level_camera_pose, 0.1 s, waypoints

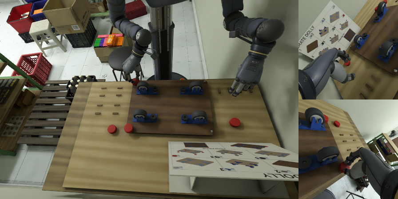R -146 636 506, 0 100 -2, -81 -1 -58, 14, tips 15 33 124, 23 61 125, 6 62 125, -10 41 66, -22 39 60. L 301 554 366, 0 100 0, 48 0 88, 46, tips 16 -16 124, 24 -77 126, 6 -78 126, -10 -40 66, -21 -39 60. Camera 1548, -9 86 50, 99 11 0
R463659376500600498419499442014t500500500i500500500m500500500r500500500l500500500 L575638341500600500548500588046t500500500i500500500m500500500r500500500l500500500

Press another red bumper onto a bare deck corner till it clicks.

R463665377500600501419500441016t500499501l500501499 L575639341500600499548500588046i501499500
